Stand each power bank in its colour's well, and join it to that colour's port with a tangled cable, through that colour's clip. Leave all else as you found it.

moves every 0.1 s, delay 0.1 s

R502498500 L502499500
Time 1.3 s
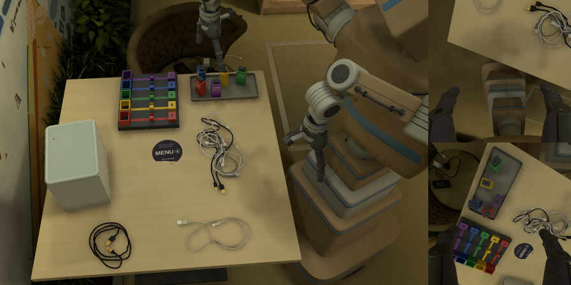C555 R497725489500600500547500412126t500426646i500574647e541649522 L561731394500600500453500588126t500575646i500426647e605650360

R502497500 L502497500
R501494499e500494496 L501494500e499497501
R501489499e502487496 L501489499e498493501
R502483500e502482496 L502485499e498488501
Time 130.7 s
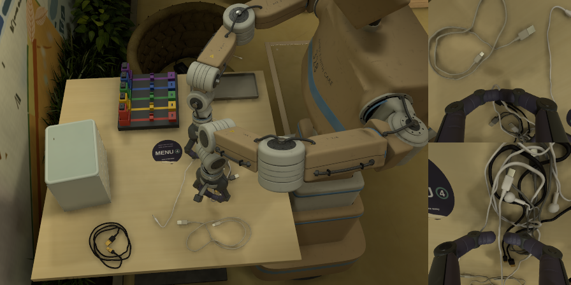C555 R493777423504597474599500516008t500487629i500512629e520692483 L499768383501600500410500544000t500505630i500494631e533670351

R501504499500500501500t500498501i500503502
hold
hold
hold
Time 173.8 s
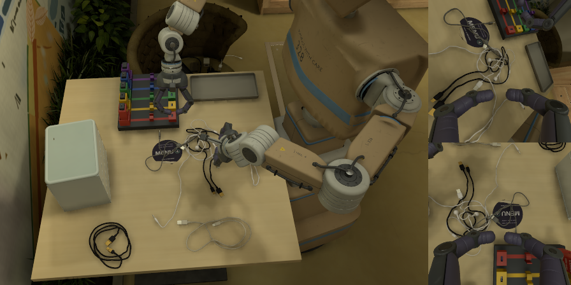C555 R469749445500591458400498495012t500486630i500514631e501665520 L504749418478576560528446579017t500517630i500484630e568687349

R493514499
R487525498500500499500
R482533497501500499500
R478536496
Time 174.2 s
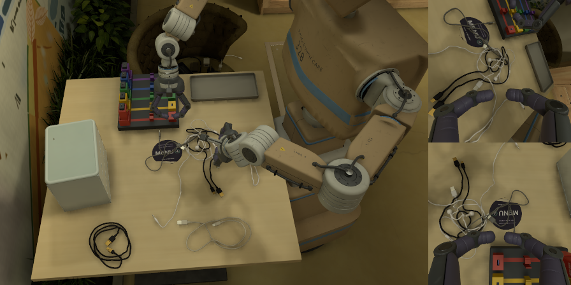C555 R465756445501591458400499495012t500486630i500514631e500671517 L504749418478577560528446579017t500517630i500484630e568687349

R478535496500500500500
R482526497500500500500
R488515498500500500500
R495506500
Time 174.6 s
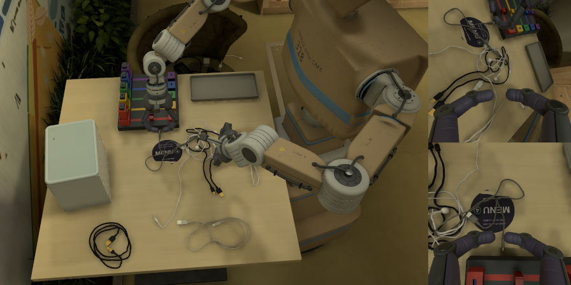C555 R457769443502591459400500495012t500486630i500514631e501687507 L504749418478577560528446579017t500517630i500484630e568687349

hold
hold
hold
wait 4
R502498503
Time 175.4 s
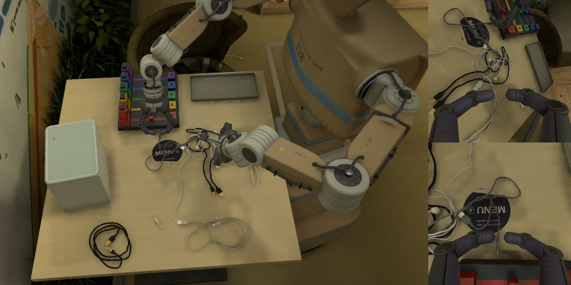C555 R454772442502591459400500495012t500486630i500514631e501690505 L504749418478576561528446579017t500517630i500484630e568687349

hold
hold
hold
R503504501t500502499i500498499
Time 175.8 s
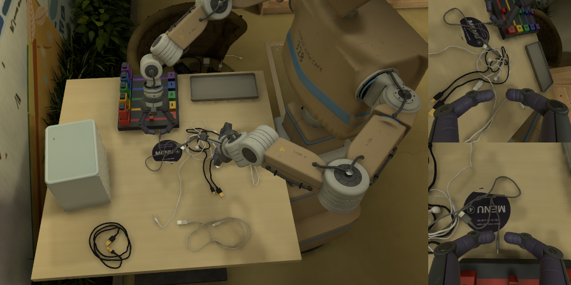C555 R454772443502591459400500495012t500486630i500514631e501690506 L504749418478576561528446579017t500517630i500484630e568687349

R503509502t500505497i500494497
R503513502500501500500t500502499i500497499
R503515502500502500500t500504498i500494497
R503514502t500498502i500502502
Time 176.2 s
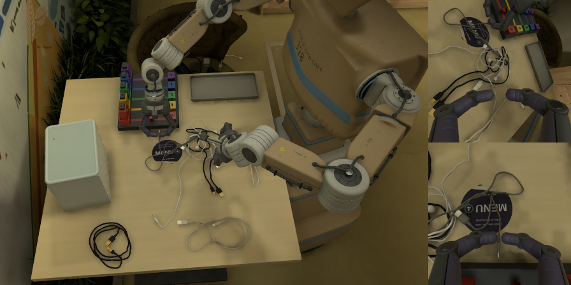C555 R455777443502591460400500496005t500489629i500510629e501693505 L504749418478577560528446579017t500517630i500484630e568687349

R502511502
R502507502
R502504502t500499500
hold
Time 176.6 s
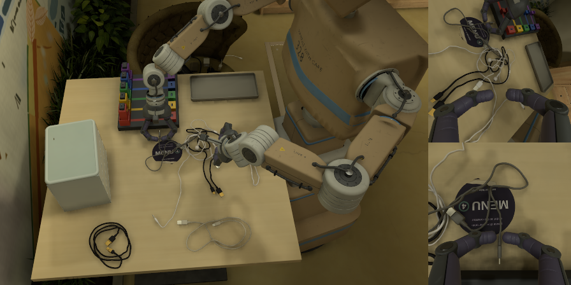C555 R455782443502591460400501497008t500487630i500512631e502698504 L504749418478577560528446579017t500517630i500484630e568687349

hold
hold
Rt500505500i500495500
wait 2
Rt500499500i500500501
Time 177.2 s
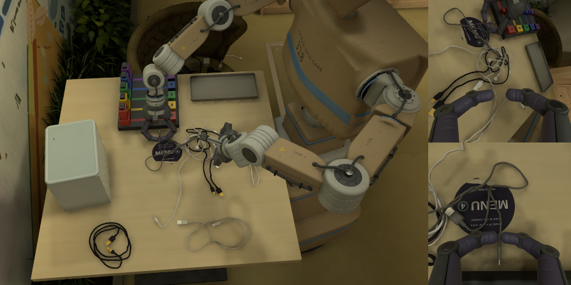C555 R455782443502591460400500497002t500491629i500509630e502699504 L504749418478576561528446579017t500517630i500484630e568687349

Rt500507495i500487492
Rt500516488i500475480
Rt500521483i500469471
Rt500520485i500471474
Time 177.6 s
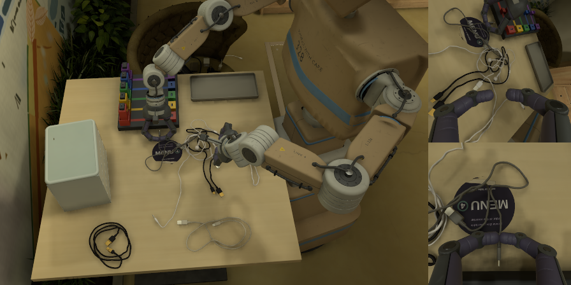C555 R455782443502591460400500497000t500492628i500506629e502699504 L504749418478576561528446579017t500517630i500484630e568687349

Rt500516489i500475480
Rt500513492i500479485
Rt500510494i500483489
Ri500484490
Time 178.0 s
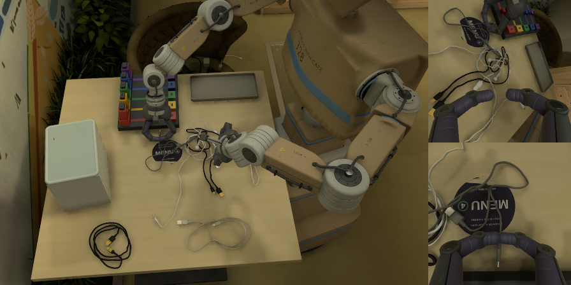C555 R455782443502591460400500497000t500494628i500506629e502698504 L504749418478576561528446579017t500517630i500484630e568687349

Rt500510494
Rt500512492i500480486
Rt500515490i500477483
Rt500518486i500473477
Rt500516489i500476481
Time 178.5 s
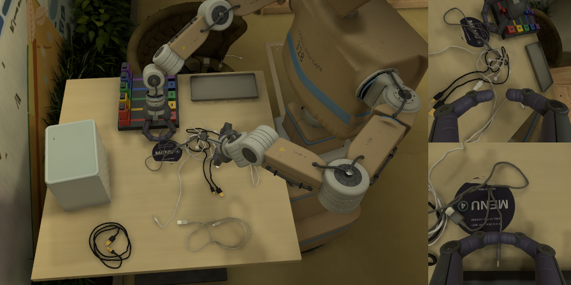C555 R455782443502591460400500497000t500493629i500506630e502698504 L504749418478576561528446579017t500517630i500484630e568687349

R502497502t500517487i500473478
R502495502t500515489i500476481
R502489502
R502481502t500512492i500480486
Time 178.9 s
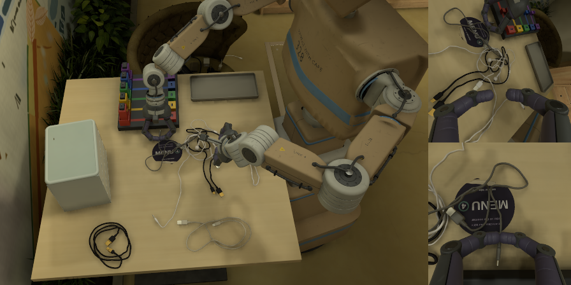C555 R455781443502592460400500497000t500494629i500506630e502698504 L504749418478576561528446579017t500517630i500484630e568687349

R502472502t500510494i500483489
R502464502
R504459500499503499500
R507461497499507496500t500511493
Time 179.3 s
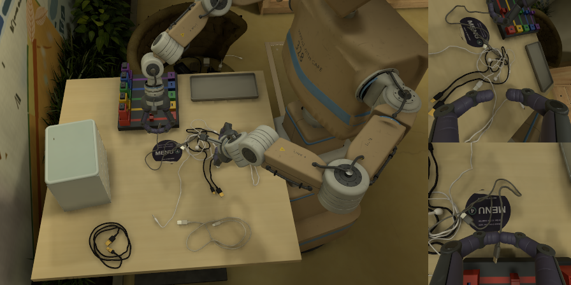C555 R455768443501591459400500497000t500493630i500506631e501688507 L504749418478576561528446579017t500517630i500484630e568687349

R512467494499513491500
R516473491498520487500i500482488
R518479492498525485500
R518483496500528483500
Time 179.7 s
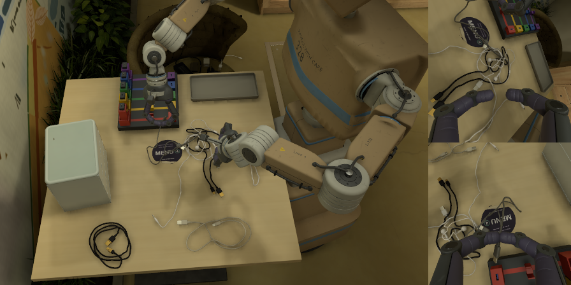C555 R460755439504590456403515521000t500494630i500506631e501678509 L504749418478576561528446579017t500517630i500484630e568687349

R517486500502528483500t500513490i500479484
R515489503504529484500t500516488i500476480
R514491506506530485500t500518486i500473477
R513493508507529486500t500519484i500471474
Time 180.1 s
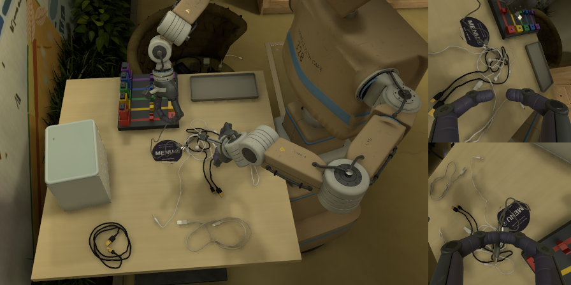C555 R466751438507590456424533556000t500494630i500506631e501674512 L504749418478576561528446579017t500517630i500484630e568687349

R513494510507529486500t500521482i500468470 L501499503501499499500
R514495511508530487500t500522481i500467468 L501499505503497496500
R515497511509530488500 L500500509507494491500
R516498511509531488500 L500501513511490485500
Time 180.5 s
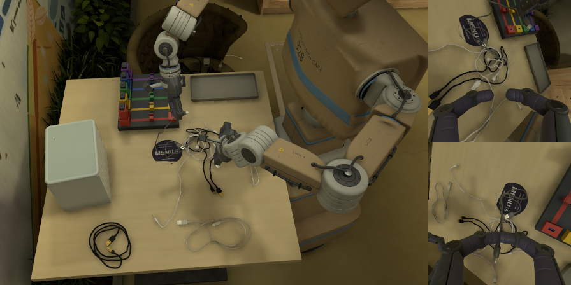C555 R472748442507593463469537588000t500495630i500506631e501672514 L504749419479575562523442578017t500517630i500484630e568688349

R517501513510531489500 L500501516513488481500
R519504514511530490500 L500502518514487479500
R520506515511530491500 L500502519515487477500
R520507515511531492500 L500502519514488476500
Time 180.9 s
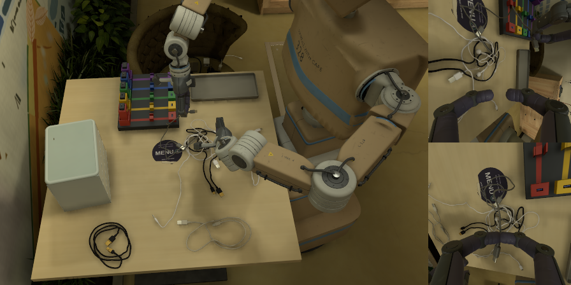C555 R478749446508596472513527596000t500495630i500506631e501672514 L504750425487568572494427568017t500517630i500484630e564694352

R521508516512532493500 L500502520514488474500
R522509516512531494500e503499494 L500502520513489474500
R522509517512531495500e504494495 L500502519512490474500
R522508517511532497500e504494495 L500502520511491473500
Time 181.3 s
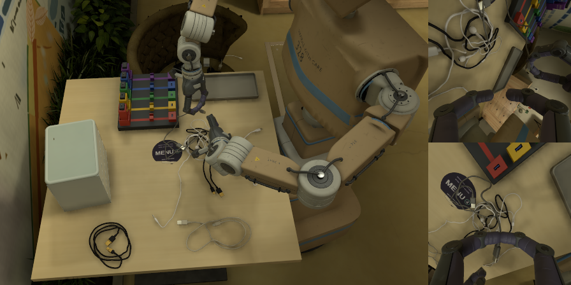C555 R488754454508599487562506578000t500495630i500506631e500673514 L504752435500554584449427546017t500517630i500484630e559701357

R522507517511532498500e504494495 L500502519510493472500
R522508517511532499500e505494493 L500502520509494472500
R522507517511532500500e505494493 L501503520508494472500
R523506518510532502500e505495493 L502504521508495472500
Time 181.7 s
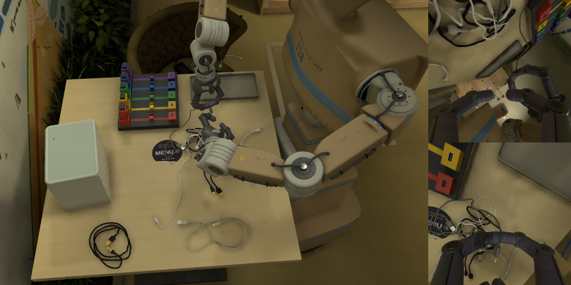C555 R498758461507600499591494540000t500495630i500506631e502670513 L504753443510540591418451530017t500517630i500484630e553707367

R522506518510532503500e504498493 L503504523507497475500
R520506517509530504500e505497492 L505505526505498481500
R517504514507525504500e504498493 L505505525503499488500
R512501510505518503500e503499495 L505504519501499494500
